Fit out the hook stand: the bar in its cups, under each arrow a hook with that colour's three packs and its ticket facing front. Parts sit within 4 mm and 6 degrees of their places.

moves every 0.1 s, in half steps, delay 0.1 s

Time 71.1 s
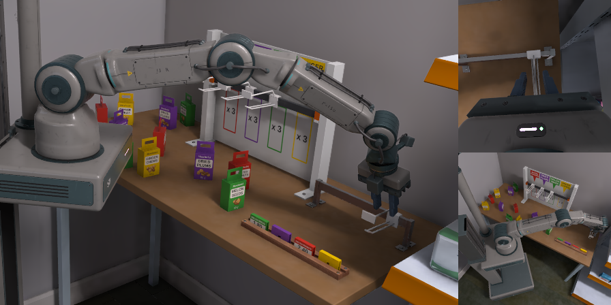C521 R607649568527593526570500428034e508565564

R516558514500502498500
R514546512
R510532510
R508524506
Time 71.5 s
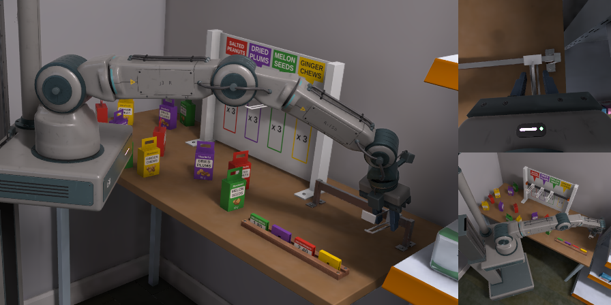C521 R610661571528593525569499428034e511579566

R504512504
hold
R500498500
hold
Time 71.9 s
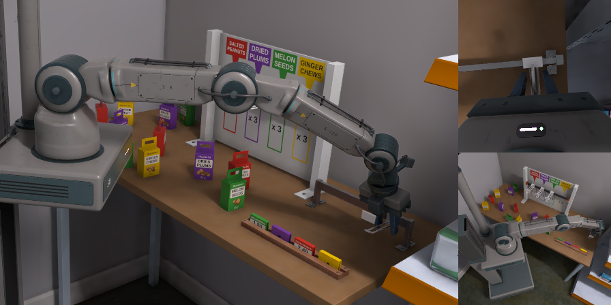C521 R611662571528593525569499428034e511581566

R500500500500500500467
hold
hold
hold
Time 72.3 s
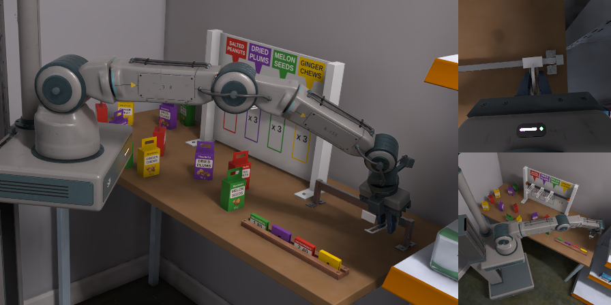C521 R611662571528593525569499428017e511581566

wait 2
R500486500
R500470500
R498454504
R490450512
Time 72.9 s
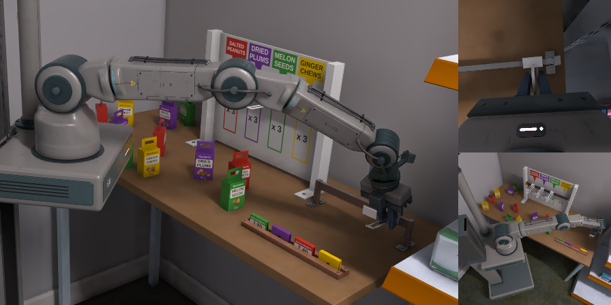C521 R610657571528593525569499428017e511576566

R474450530
R457456551
R443456563e470394538
R437454569
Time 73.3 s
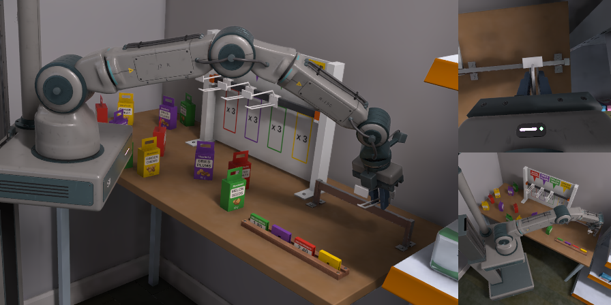C521 R604648579529592526569499428017e508562569

R435452573
R435452573
R437454573
R437454573
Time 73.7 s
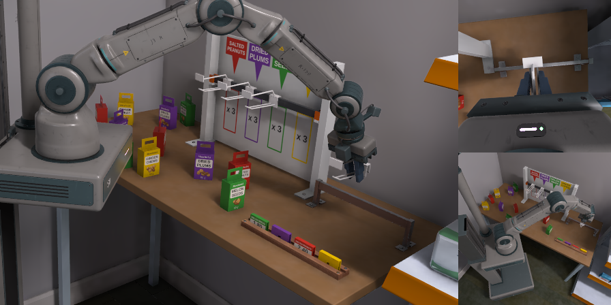C521 R590638595529592525569499428017e499541577

R437454573500500502500
R437452573
R437452573
R437454573
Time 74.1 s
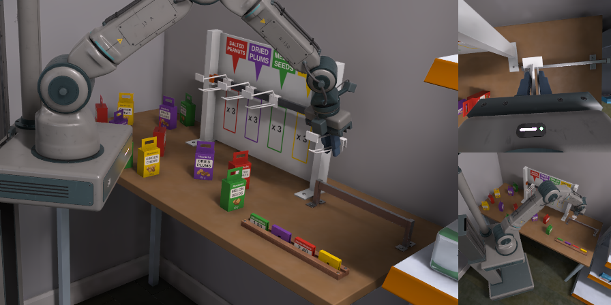C521 R577628611528593526569499428017e489528585

R437454573
R439454575
R443460581
R451466587
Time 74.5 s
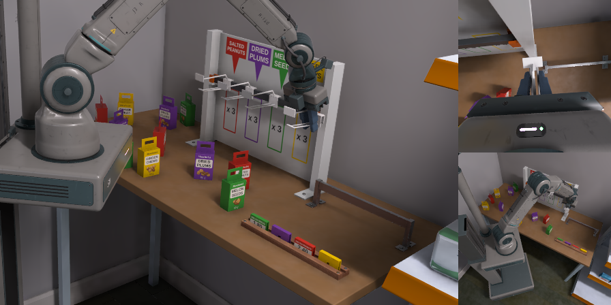C521 R564619627528593526569499428017e477517593

R463478590
R475486588
R487494566500498500500
R493498542
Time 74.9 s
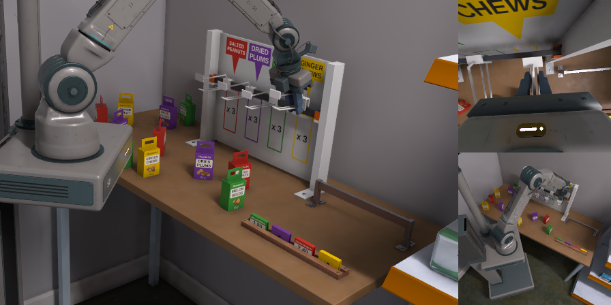C521 R556614646528593525569499428017e470515602

R498500518
R500500506
R500500500
hold
hold
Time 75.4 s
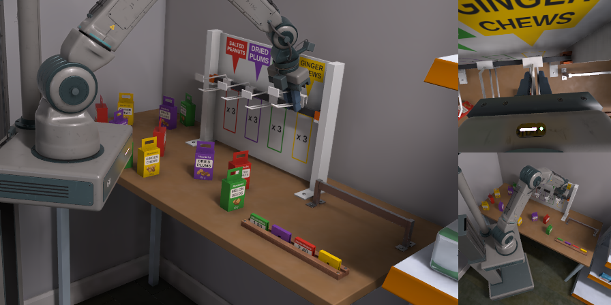C521 R556614650528593526570499428017e470515605

hold
R504504502
R508508504502500502500
R506514504
R502516502
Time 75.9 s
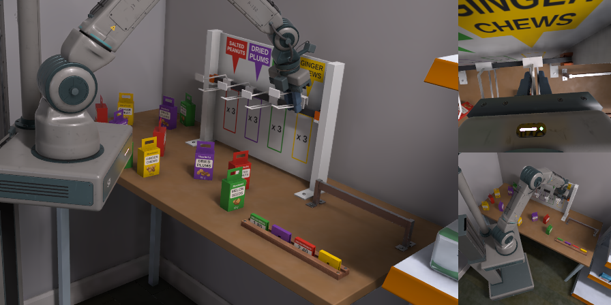C521 R557616650527593526570500428017e471516605

R500518500
R500522500
R500522500
R500518500
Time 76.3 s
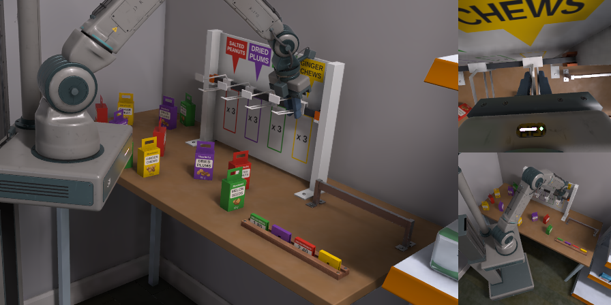C521 R557620650527593526570500428017e473518606

hold
hold
hold
R498504500498500500517
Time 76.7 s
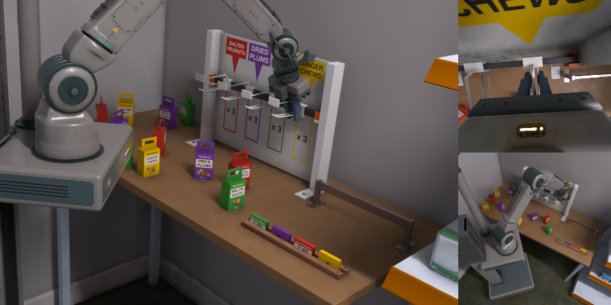C521 R557621650527592527570500428017e474519606

hold
hold
hold
hold
hold
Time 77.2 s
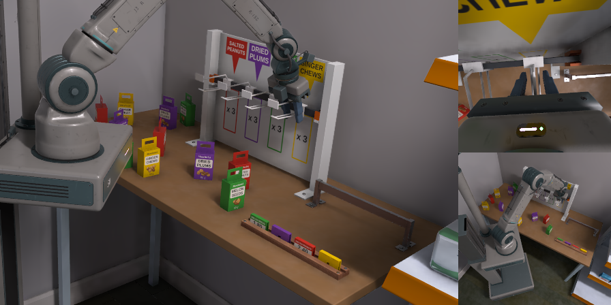C521 R557622650527593526570500428034e474519606

R498486496
R492470490
R484444482
R476424478500500500539
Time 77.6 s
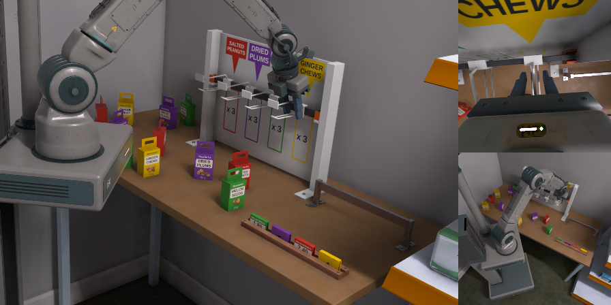C521 R555616649527593526570500428034e470515604

R468422472500494500500
R460436466496486500500e452460473
R452456461494476500500e454466471
R443474459492470502500
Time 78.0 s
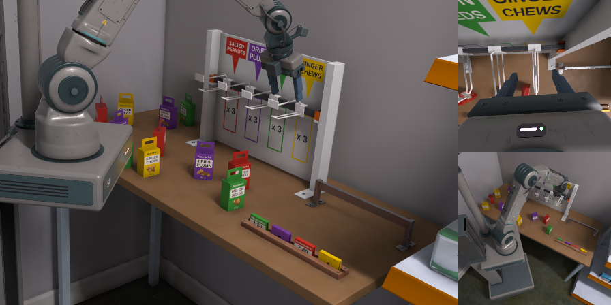C521 R547602642525593526576498435073e460506598

R437486457490466502500
R435492459490464500500
R432500465490464500500
R432510469490464500500
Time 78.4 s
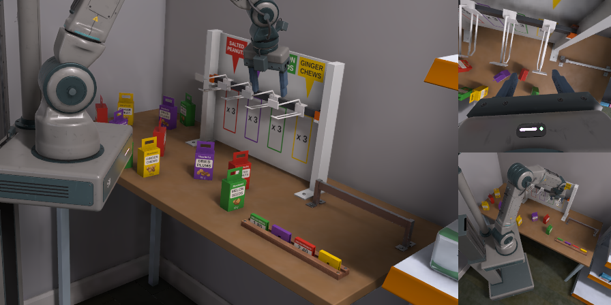C521 R535600634519595526589494455073e453502592

R430520473490464502500
R428528475490464502500
R428530477490464500500
R428530477490466500500
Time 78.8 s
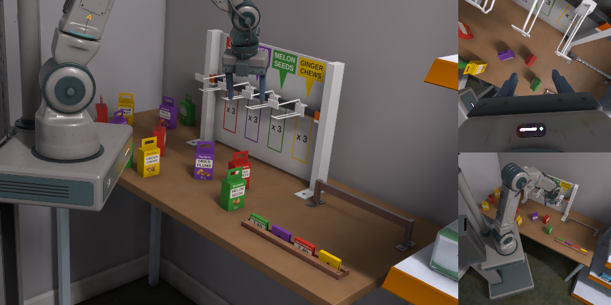C521 R519605628512597523598492480073e446499588

R430532479490466502500
R438534481490464502500
R456538489492464500500
R476544496492464500500
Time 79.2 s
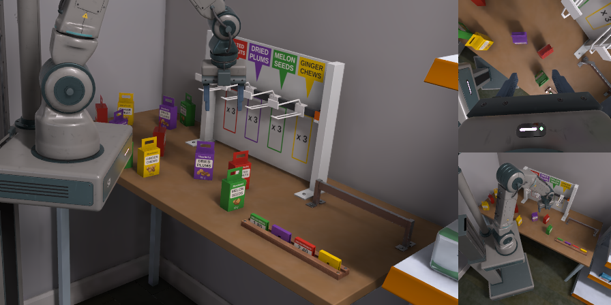C521 R505612624507598518599492507073e441497586

R502552508490464500500
R526556518490464500500
R550562527490466500500
R564564531490468500500
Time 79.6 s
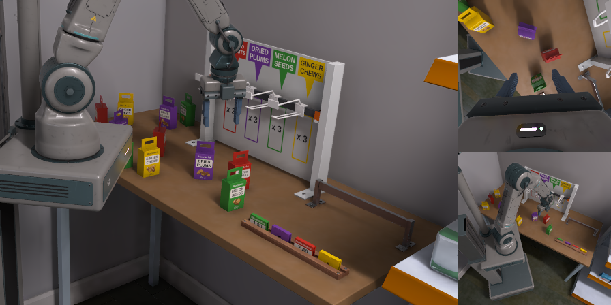C521 R507623626502599512594494534073e450501590

R566566533492470500500
R556564529494474500500
R534552518e548540531
R514536508498494498500
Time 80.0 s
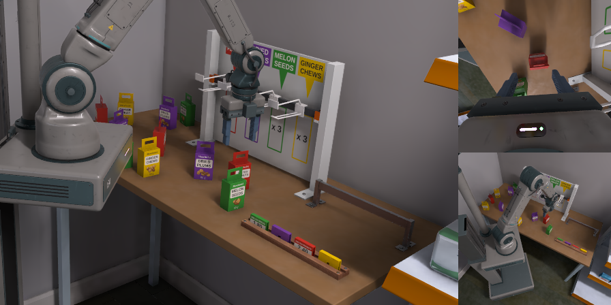C521 R521639633499600507585497553073e471514600

R502516502500498498500
hold
R500500498
hold
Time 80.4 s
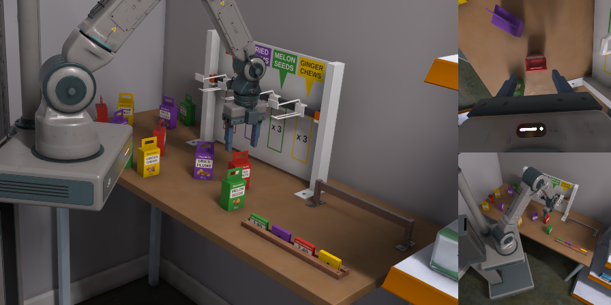C521 R521641633500600507584496554073e472515601

hold
R502512500
R504528500
R504548502
R502560502
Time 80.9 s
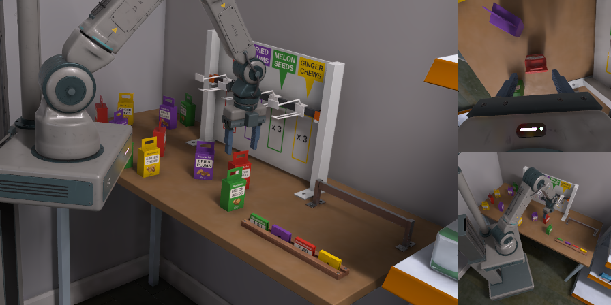C521 R522645633500600507584496554073e476518602

R502552502500500498500
R502534502
R500516500
hold
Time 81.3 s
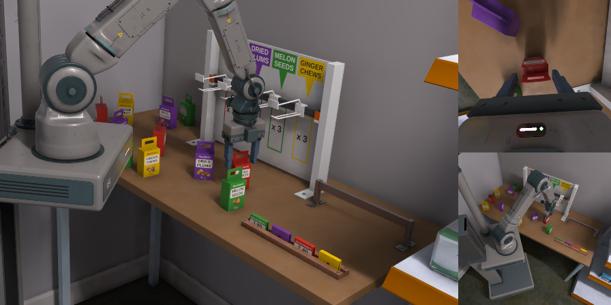C521 R522654634501600507584496554073e480523604

hold
R498498500500500500497
hold
R500500500500500500497
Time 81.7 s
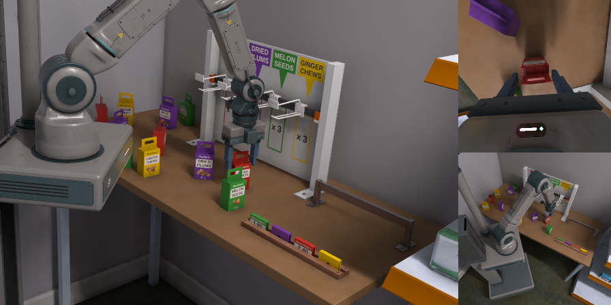C521 R522655634501600507584496554070e480523604

hold
R500500500500500500497
hold
R500500500500500500497
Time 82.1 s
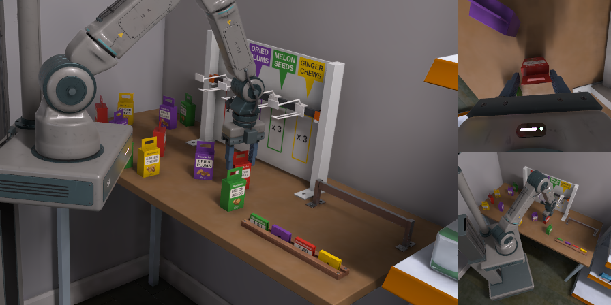C521 R522655634501600507584496554064e480523605

hold
R500500498500500500497
hold
R500500500500500500497
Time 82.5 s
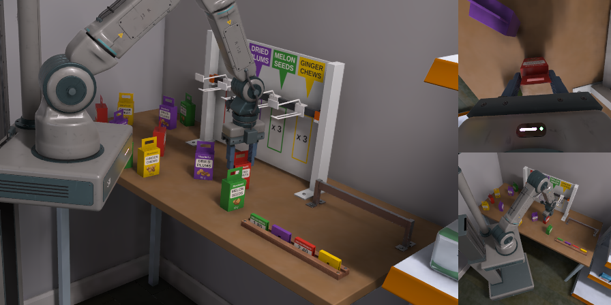C521 R522655634501600507584496554058e480523604

R500500500
R500500500500500500497
hold
hold
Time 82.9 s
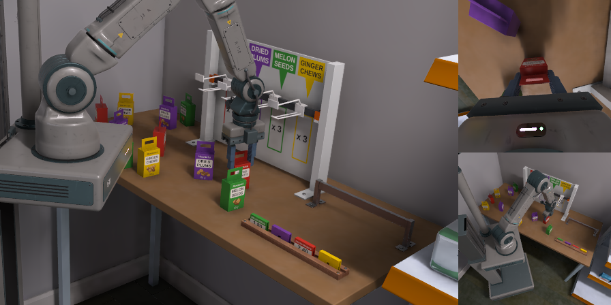C521 R522655634501600507584496554053e480523604

R500484500
R500466498
R500436494
R500410494
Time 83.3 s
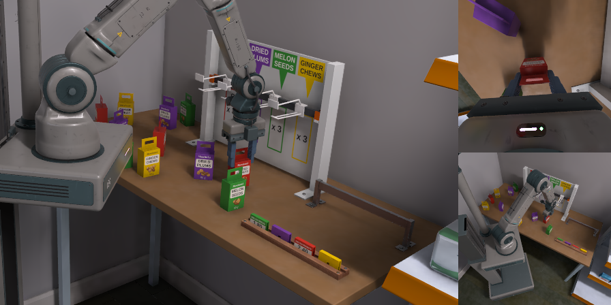C521 R522651634501600507584496554053e478521603

R498394494
R498394494
R496406498500504502500
R490426506498512502500e452470495
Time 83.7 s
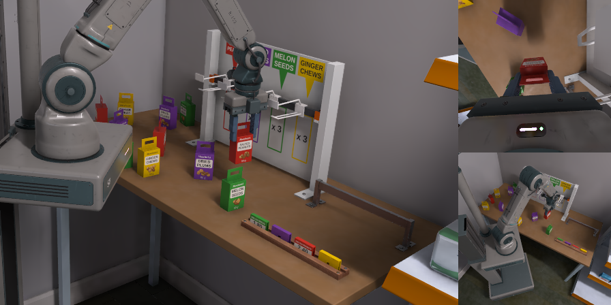C521 R521628632501600507585495553053e464508596

R480456518498522502500e462480510
R470484528498530502500
R466498532498534502500
R464502536498536500500
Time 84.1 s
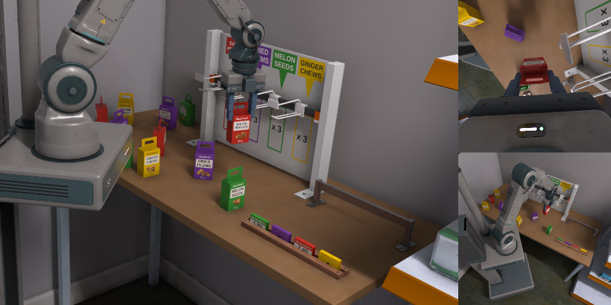C521 R517620635501600506591497540053e459506598

R462500538498538500500
R462500538498538502500
R462502536498538502500
R462502536498538502500
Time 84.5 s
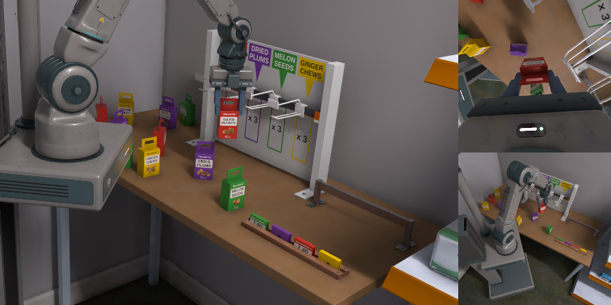C521 R509620645501600503599498510053e453505604

R462502536498540502500
R462500536498540502500
R462502536498538502500
R462500536500538500500
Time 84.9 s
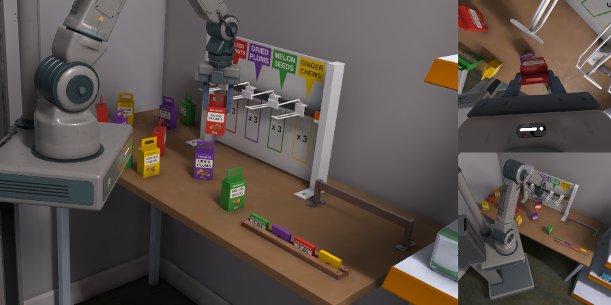C521 R502620652501600502599499485053e450505608

R462502536500538500500
R462500536498538502500
R462502538498538502500
R462502540498538502500
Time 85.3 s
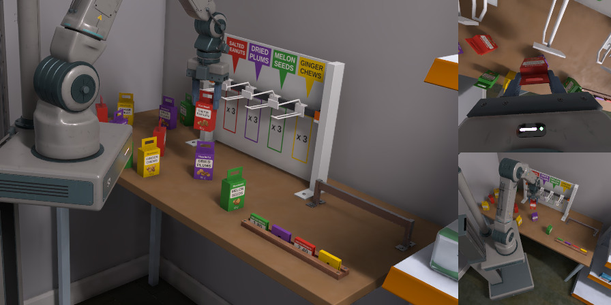C521 R493621660501600501591500458053e446505612

R463502542498538502500
R467504550498536502500
R477510568500528500500
R485514580500518500500
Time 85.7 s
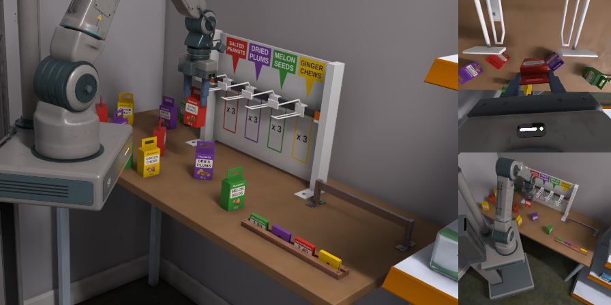C521 R486621669499600499575500434053e442507618

R493514568
R499508546500502500500
R500502520
R500500506
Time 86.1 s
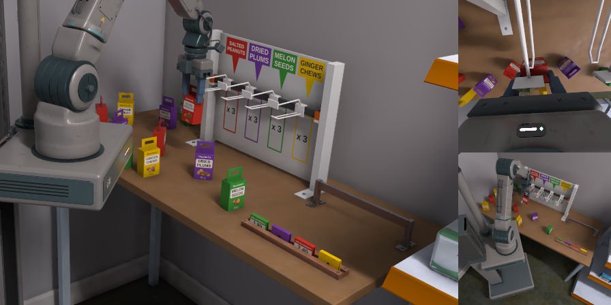C521 R484624683499600499569500428053e443512627

hold
hold
hold
R504498504498500504500
R510498510496500506500
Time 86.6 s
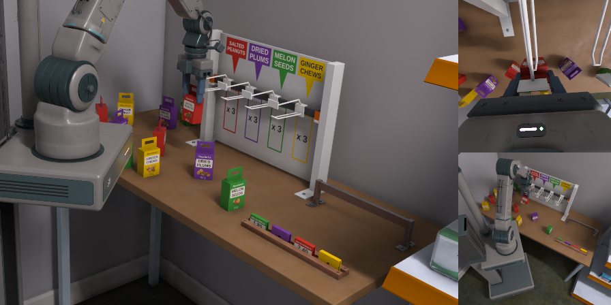C521 R484624684499600499570500428053e444513628

R516500514494500508500
R516502516494500508500e514524526
R518506516e510524524
R518506518e510520518
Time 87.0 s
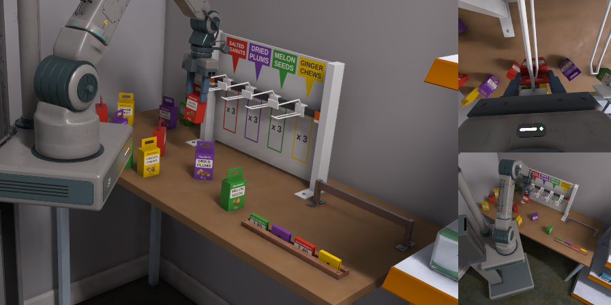C521 R487624687493600495569501428053e447518633

R518504518500500500500e512518516
R522504520e514518516
R528504528502500496500e514520516
R536502534506500492500
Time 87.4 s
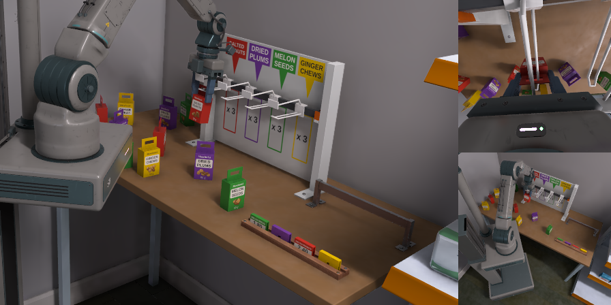C521 R492625692493600495569501428053e449522636

R545502541510500490500
R549502545512500490500
R545502541510500490500
R536502534508500492500
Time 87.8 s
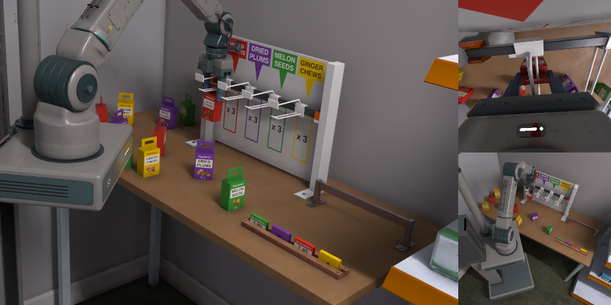C521 R500626699499600500569501428053e452526639

R524504524
R514506514502500498500
R508504506
R502500502
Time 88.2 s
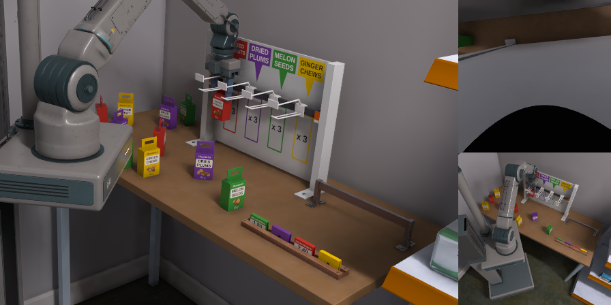C521 R506627705503600504569500428053e454530641

hold
hold
R500500498500500500519
hold
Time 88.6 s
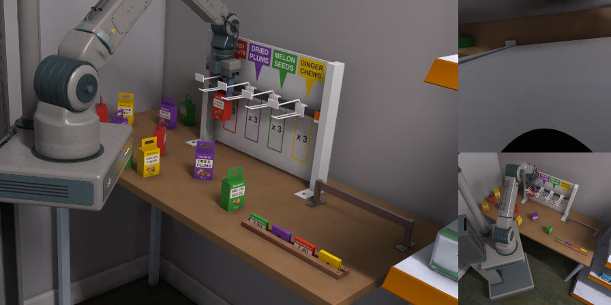C521 R506627705503600504569500428058e454530641

hold
hold
hold
hold
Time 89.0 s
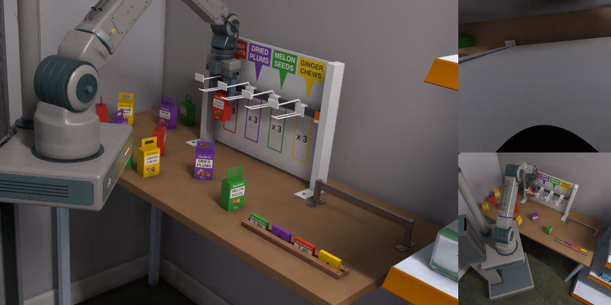C521 R506627705503600504569500428072e454530641

hold
R496486496
R488474490
R470474472
R451482453
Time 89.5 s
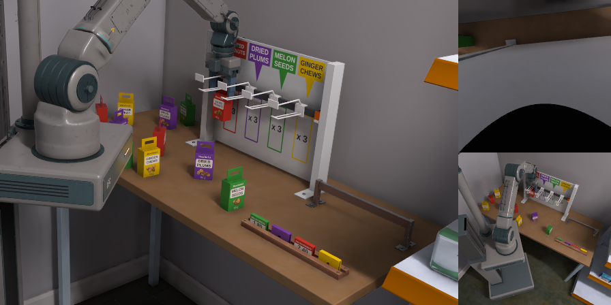C521 R504624704503600504569500428072e452525638

R433488437
R423492427
R421494421
R429496423500496500500
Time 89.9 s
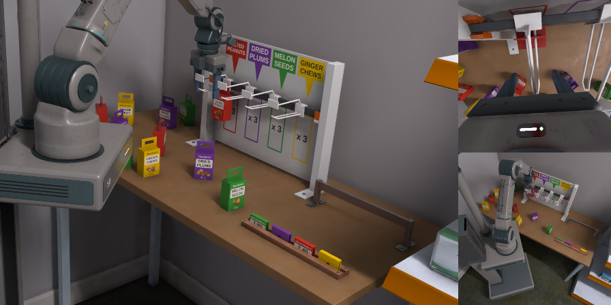C521 R492622692504600504569500428072e445516631

R453500431500486500500
R479506436498474502500
R497510438498468502500
R505512436500464500500
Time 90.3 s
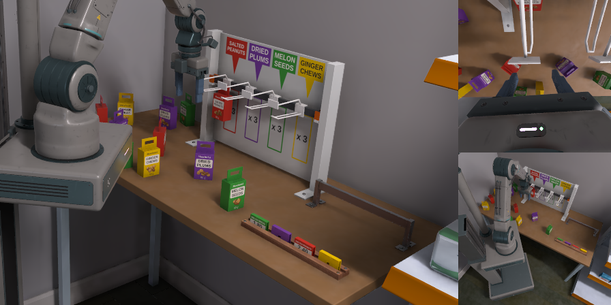C521 R481622675503600504578500438072e440506618

R507514436500460500500
R513516438500460500500
R523522444500462500500
R529526448498462500500e524504490
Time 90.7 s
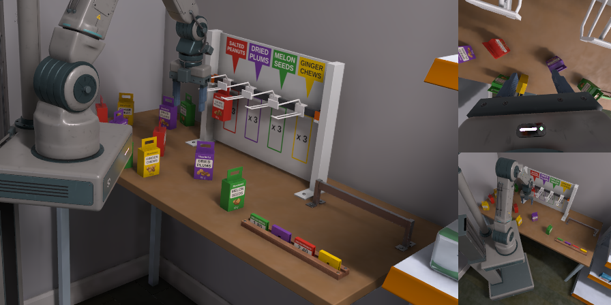C521 R483625663502600505591500460072e443504612

R537532454498462500500
R544536459500462500500
R544540463500466500500
R538540470500472500500
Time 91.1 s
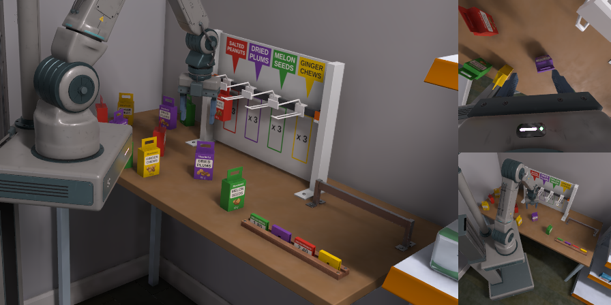C521 R491632653500600505599500487072e450506610

R522538482500482500500
R510534492500492498500
R502522498
hold
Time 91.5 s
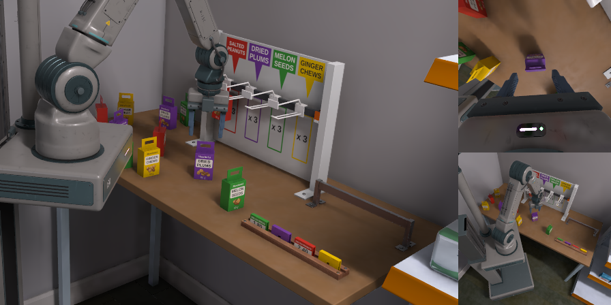C521 R496640649500600505600500501072e458510611

hold
hold
hold
R502512500
R502528498500502500500
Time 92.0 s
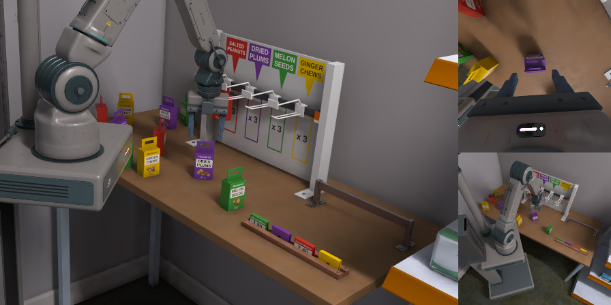C521 R496641649500600505600500501072e459511611

R502548498500504500500
R502558500
R500550500
R500534500
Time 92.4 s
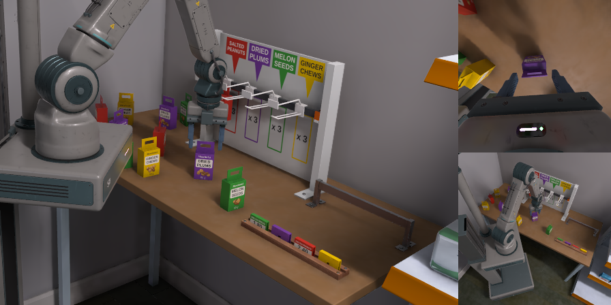C521 R497652649500600505600500499072e465517617

R500516500
hold
R500500500
R500500500500500500480
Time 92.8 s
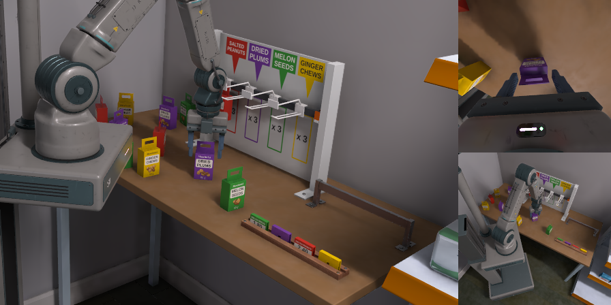C521 R497655649500600505600500499072e466519618

hold
hold
R500500498
hold
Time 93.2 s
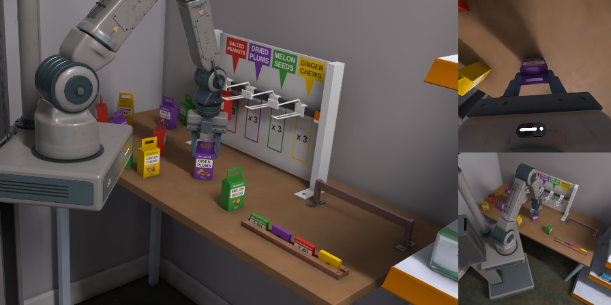C521 R497655649500600505600500499053e467519618

hold
hold
R500486500
R500466500
R500436500
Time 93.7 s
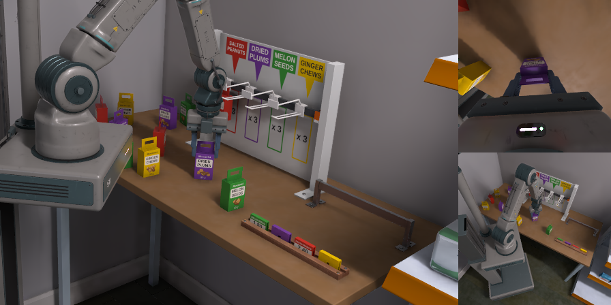C521 R497653649500600505600500499053e465517616

R500410500
R500396500
R500394500
R500406500500504502500
